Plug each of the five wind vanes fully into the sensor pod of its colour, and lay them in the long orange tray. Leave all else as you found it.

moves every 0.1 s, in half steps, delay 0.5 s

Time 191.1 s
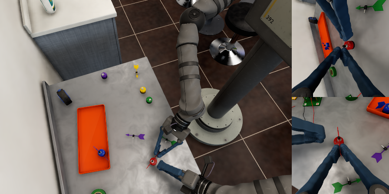C564 R516705280454570444423500564000e549635396 L518695269430555546546584470000e632617261

R437478549500508500500
R416484567500510500500
R400488579500512500500
R394490585499512502500
R391492587499512502500
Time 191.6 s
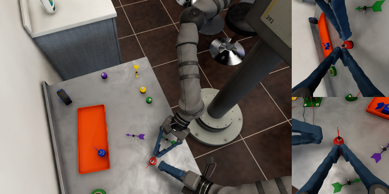C564 R516704281454570445423500564000e549635397 L519695269430555546546584470000e633616261

R390494589499512502500
R390494589500512500500
R389494591500514500500e476490555
R390496589499514502500e480492551
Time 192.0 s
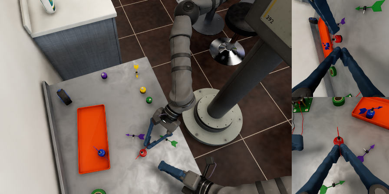C564 R504701290451569447426500567000e543633405 L519695269430555546546584470000e633616261

R389498591499514502500
R390500589499512502500
R391504590500512500500
R397510584500512500500
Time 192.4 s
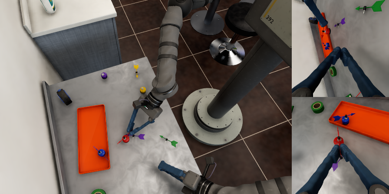C564 R486700304447569450431500572000e537632415 L519695269430555546546584470000e633616261

R406518576499512502500
R428532558499510502500
R451544541
R474546522
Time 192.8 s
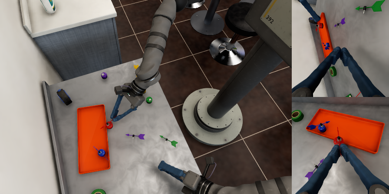C564 R467699319444569454437500577000e534631423 L519695269430555546546584470000e633616261

R488540509
R496526502
R500516500500502500513
hold
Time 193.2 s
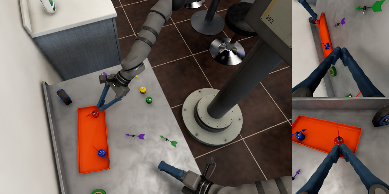C564 R452702332441568457442500581000e534634427 L519695269430555546546584470000e633616261

hold
hold
R500496500
R503476502
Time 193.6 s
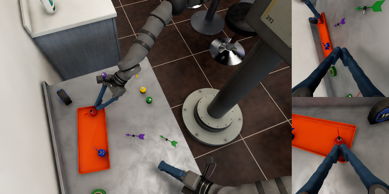C564 R448709334440568458443500582000e536638425 L519695269430555546546584470000e633616261

R506454506500498500500
R518438517499486502500
R532436529497474501507
R548450548496464502500e473462628
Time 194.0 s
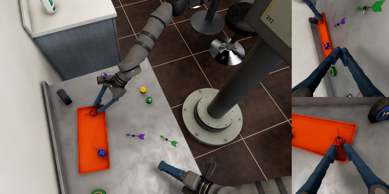C564 R448710334440568459443500582019e536639424 L519695269430555546546584470000e633616261

R560468560495458501500e481470639
R569488569495454501500
R571498573493452501500
R573506574493452501500
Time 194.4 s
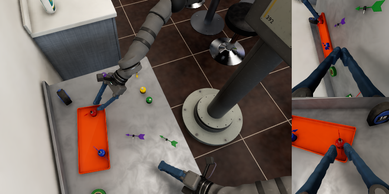C564 R449704335440568457442500581019e534635429 L519695269430555546546584470000e633616261

R573510574495452501500
R571514573495452501500
R571514573495452501500
R571516573493452501500
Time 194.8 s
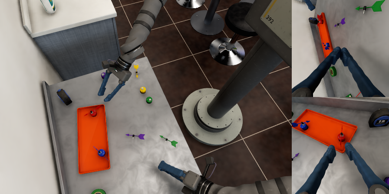C564 R458697344450566444426500567026e530630450 L519695269430555546545584470000e633616261

R572514571493452501500
R572514571493452501500
R570516572492452502500
R568518571492454502500
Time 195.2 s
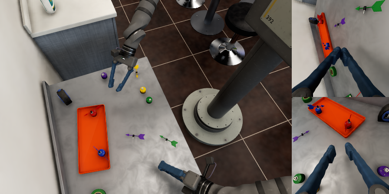C564 R469699356465564431411501546026e531629468 L519695269430555546545584470000e633616261

R565524567492456502500
R551530552495464501500
R536538534496472500500
R518530517
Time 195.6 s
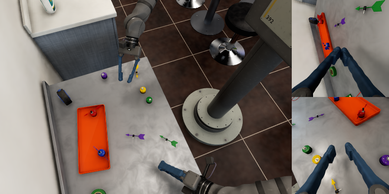C564 R481701368484562423402501521026e537635483 L519695269430555546545584470000e633616261

hold
hold
hold
hold
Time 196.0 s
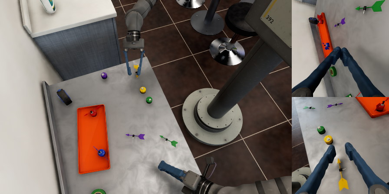C564 R491705379502559419400500497026e542641491 L519695269430555546545584470000e633616261

R501516503 L501486514515504495522
R502530504 L502474529528508491500
R502536504 L502464540540512486500
R502532504500500500483 L502460545543512485500
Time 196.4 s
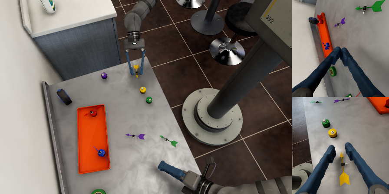C564 R493709381508558419400500490026e543643490 L519695269430555546546584470000e633616261

R502520501 L501456547545512486500
L502456549545512489500
L502454549549510491500
L501454551548508493500
L502454554550506494500
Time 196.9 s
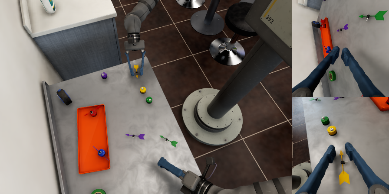C564 R494712381508558419400500490026e543645489 L519692273434551555548585479018e630617262

R502504501500500500497 L501454558549504495500
L500454560549502498500
L499454562549500498500
L500456564549496498500
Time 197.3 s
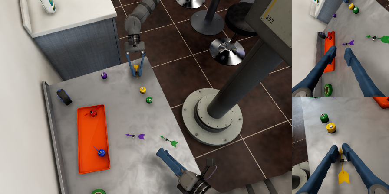C564 R493714381508558419401500490011e544646489 L519684281441540570553584497022e626621265

R502500501 L501460567549494498500
R500488500500502500500 L500462569549490498500
R501474498499504497500 L499466571548488500500
R499462497492512491500 L499468575547484499500
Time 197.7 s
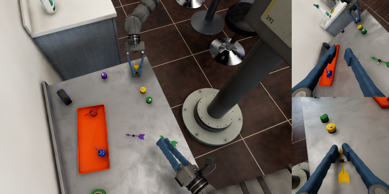C564 R494715381508558419400500490010e544646489 L519677290444520580556581519022e625626266

R499460497485522482500 L499472578545482498500
R500460496481530477500 L499474578544480495500
R499462493477534475500 L499478578543478492500
R499460490477534475500 L499482578540474491500e528542500
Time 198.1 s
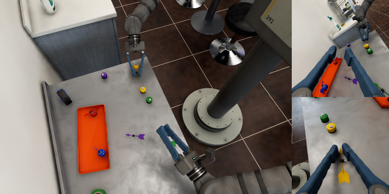C564 R494714382508558419400500490010e544646489 L519670301441498581556571542022e628630265

R499462490475534474500 L499484578539472488500
R500462488475534474500 L498486580536472486500
R500464488475534474500 L498490577535472483500
R501462487475536474500 L498494577532472479500
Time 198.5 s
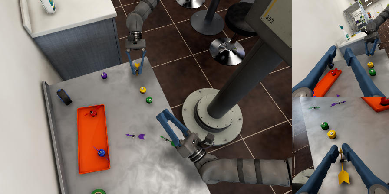C564 R494708381504552415400507500010e545645493 L519665313434479572551557564022e633635264

R501464487477534475500 L498498577532472477500
R501464487477534475500 L499500575531472474500e503574539
R500464488477534475500 L500504573529474473500
R501466487475534474500 L499510571528474470500
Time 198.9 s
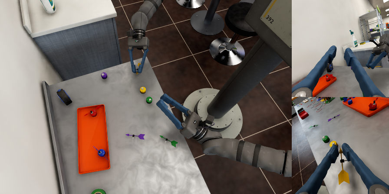C564 R494702379493541409404523517010e549647498 L518662326423469555543537582022e637643264

R501464487475536474500 L500516569528476467500
R501464487475536474500 L499524566527478465500
R500464488477536475500 L501528563526480462500
R500466488477534475500 L500530560524482461500
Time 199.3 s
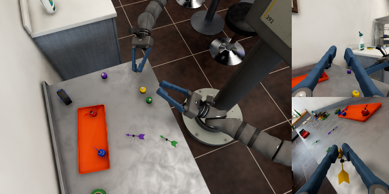C564 R493696377480531407414539531010e553649502 L517661339411470536532516593022e640655269

R500466488477534475500 L501534558525484459500
R501466489475534474500 L501536556525486459500
R501464489475534474500e525550484 L501538556525488459500
R501466489475534474500e524552479 L500536553525490459500
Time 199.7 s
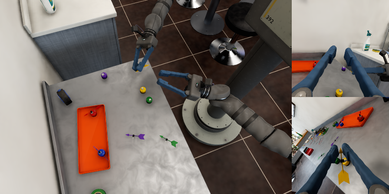C564 R494690375466522409428556541010e557653504 L517663350404482519520496598022e636664276

R500466488477536475500e520554472 L501536551526494458500e463516553
R500466488477536475500e517554466 L502534549528496459500e465510549
R501468489479534476500e517552462 L504532546526496462500
R501478494485524482500 L502522533518498473500
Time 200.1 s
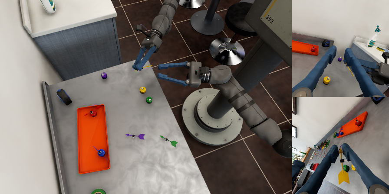C564 R494684373451517414446571545010e560658504 L517668359400501508508478597022e630670286

L501512519
L501504507504500493500
hold
L500500500
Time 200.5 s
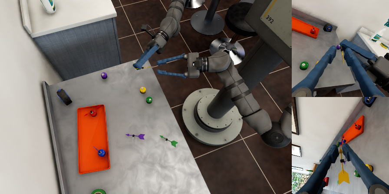C564 R494679371437514423466583544010e563666500 L517673368403523506497463593022e624674295

hold
L492504498
L480508498503500499500
L468514500505500499500
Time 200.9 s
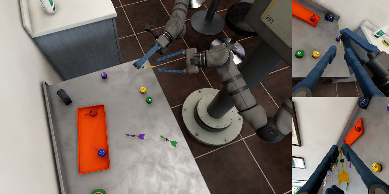C564 R494676371431515429477588541010e564670496 L517676372406534507491457590022e622675299

L462514502
L464514503505500499500
L471512502
L478508502
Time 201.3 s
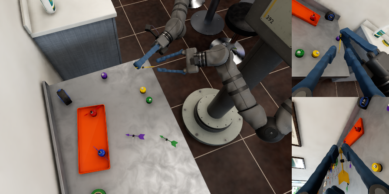C564 R494676370431515429477588541010e564670496 L517676372406534507491456589022e621675299

hold
hold
hold
L500500500500500500478
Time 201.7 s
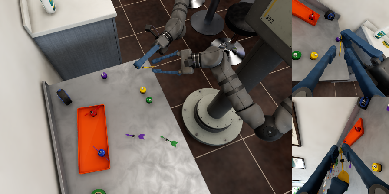C564 R494676370431515429477588541010e564670496 L512679372407535508490454588022e619674300

hold
hold
hold
hold
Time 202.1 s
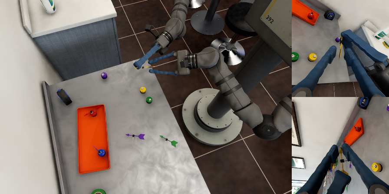C564 R494676370431515429477588541010e564670496 L509680372407535508490453588022e618673301

hold
R500500500500500500520
hold
hold
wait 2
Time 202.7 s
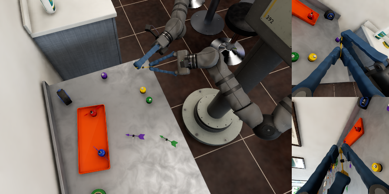C564 R494676370431515429477588541010e564670496 L509680372407535508490453588000e618673301

hold
R502498504
R505494512
R510490527 L500508496496504500500
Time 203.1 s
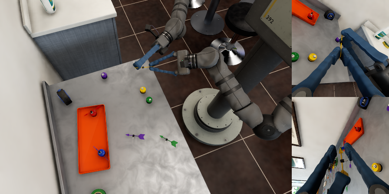C564 R494676370431515429477588541030e564670496 L509680372407535508490453588000e618673301

R516486541 L500520488488512498500
R516486541 L500532479479522497500
R510488527 L500540475475528495500
R512500519501500498500 L501544470471532495500
R521510519506502494500 L502548469472532493500
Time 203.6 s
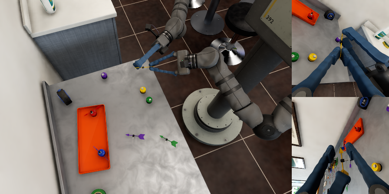C564 R494675372431515429477588541030e565670497 L509680372407535509490453588000e618673301

R532532513514504487500 L502548469470532492500
R538556494521504480500 L502548469470532492500
R539576472526504474470 L500548468469532494500
R540586458530504471500 L503548467472532493500
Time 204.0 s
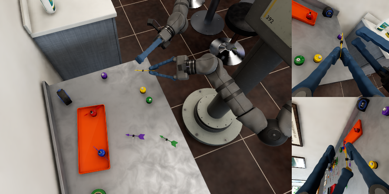C564 R496673377431515429477588541030e567667503 L509685369409538515500464593000e619669295

R539586456530504471500 L502550471472532493500
R537582455530504471500 L503552474472532493500
R533574459526504474500 L502550480473528494500
R526562466522504478500 L501544487482520495500
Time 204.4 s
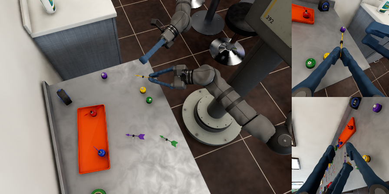C564 R501679378431525432484586548030e566665504 L509693364414544524516480597000e619659286

R520544477516502484500 L501532494
R512526486 L501518498497504498500
L500508500
hold
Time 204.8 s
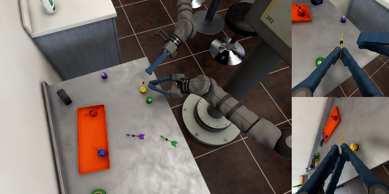C564 R507693371435546440499579562000e562669495 L509701360420551531533495594000e617649280

hold
hold
L495500501
L489502503501502498500
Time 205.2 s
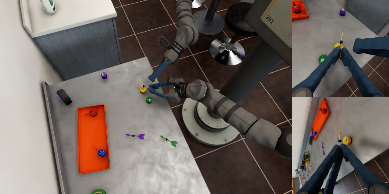C564 R511700367439557445506573568000e560673486 L509706359423555533539500592000e615645280

L489506503
L492508502
L497508501
hold
hold
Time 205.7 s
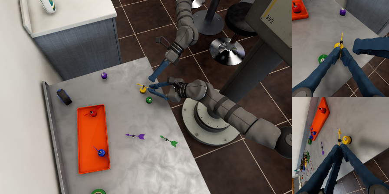C564 R511700367439557445506573569000e560673485 L509706359423555533539500592000e615645280

hold
L500502500
L500504500
L500506500
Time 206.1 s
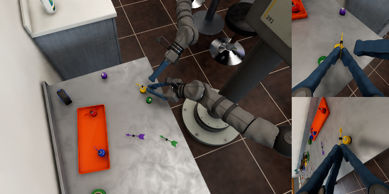C564 R511700367439557445506573568000e560673486 L508707359424555534540499592000e614644281

L500506500
L500506500
L500508500
hold
hold
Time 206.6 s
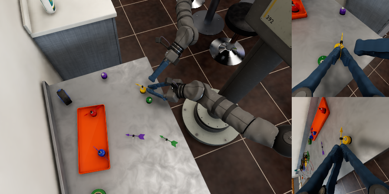C564 R511700367439557445506573568000e560673486 L508708359424555534540499592000e614645281

hold
R483500493
R465500485
R448500475
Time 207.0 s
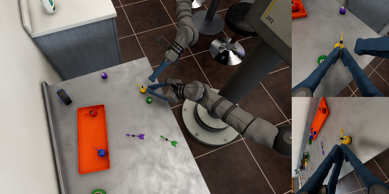C564 R511700367439557445506573568000e560673486 L508708359424555534540499592000e614646281

R440500473
R443506475
R452512479
R469518485
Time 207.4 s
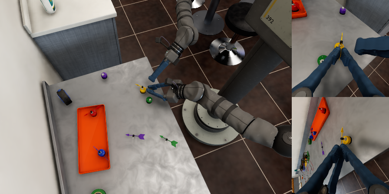C564 R510700367439557445506573568000e559673485 L508709359423555534540499592000e614646281

R484520491
R494522499 L500506500
R500520500
R502518501 L500508500
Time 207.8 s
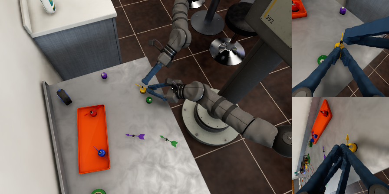C564 R501700363439557445506573569000e556672480 L508709359423555534540499592000e614646282

R502518501 L502508501
R502522501 L502508501
R501524503 L500508500
R501520503 L500504500
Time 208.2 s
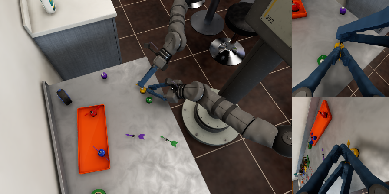C564 R497703361439557445506573568000e555672478 L508709359423555534540499592000e614646282

R501514503
R502500501
R502482504 L500498500
R512462511 L500488500
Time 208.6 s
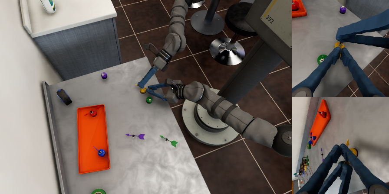C564 R498705361439557445506573568000e556673478 L508710359424555534540499592000e614646282

R525444521 L498478499
R537440532 L494468494
R542446535 L490466490
R532462529 L492474491
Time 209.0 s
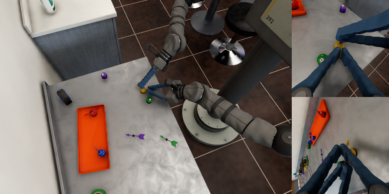C564 R498706361439557445506573568000e556673479 L508710359424555534540499592000e614647282

hold
R506492506
hold
hold
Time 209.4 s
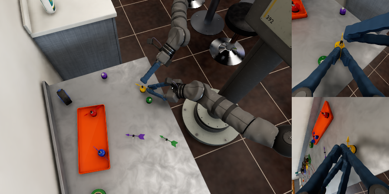C564 R502697365439557445506573568000e555671482 L507707359424555534540499592000e614645281

hold
R501502494502488508540 L487490483500496500500
R501504487504474514540 L472482464500490500500
R501506482505464519540 L452478436501480503500
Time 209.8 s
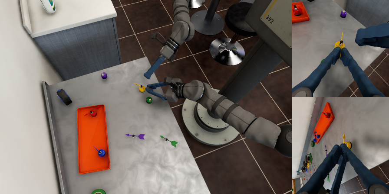C564 R505694368439557445506573568000e556669485 L507704358424555534540499592000e613641280

R502504480506460522540 L435482412501474503500
R505504480505458524536 L423488396500470504500
R503504479503458523500 L416490388500468504500
R503506479503458523500 L416492385500466504500
R505506480504458521500 L414494384501464503500
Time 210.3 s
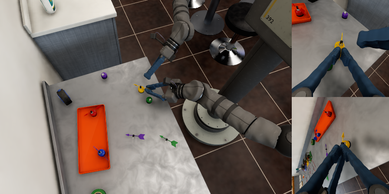C564 R505694367440556442500572569000e556668486 L505703356423555532538499592000e613640280

R505504480504458521500 L415494383501464503500
R504504481504458521500 L415496383498466503500
R504506481503458523500 L417498384498466503500
R504506481505458524500 L417502386500466504500
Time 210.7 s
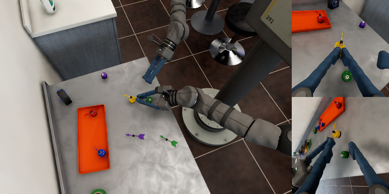C564 R505695363448551431475568569045e554663490 L494701340418554521524499597000e611639281

R504506481505458524500 L421510393500466504500
R505504480506456522500 L428520404501470503500
R504506481504458521500 L448536426499476502500
R503504483504458521500 L466546451499482502500
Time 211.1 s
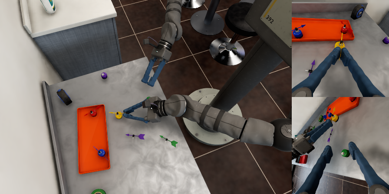C564 R506696360459547421452562562045e550656492 L480700321415552504505499600000e607639285

R503506483506460522500 L483546474
R499504486505460524500 L492538491499494502500
R500508488508458523500 L498528499
R502508488508458523500e464398406 L499516502500498500513
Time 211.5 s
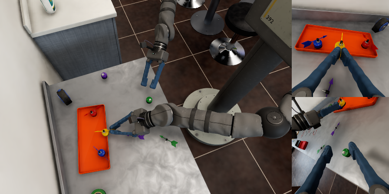C564 R507697356473544414430553549045e544646490 L466701303415551489487499599000e600640296

R503508486508458523500e473424411
R503508486508458523500e482450423
R504510484506458522500e487472433
R506510485507458520500e491484439
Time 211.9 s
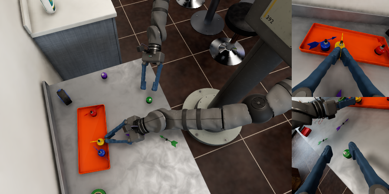C564 R508698353488543411415542532045e535628481 L462708296415550483479499598000e595644308

R506512485507458520500e493494443
R504512484506458522500e496502447
R504512484506458522500e496508450
R503514486506458522500e497514452 L501500498
